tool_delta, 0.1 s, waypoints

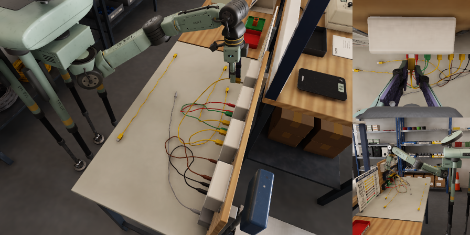R 225 572 642, 20 98 -8, -38 0 -92, 16. Base. Camera 1664, 0 79 61, 100 0 0

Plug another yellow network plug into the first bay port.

R510500502501499500484 B500500500
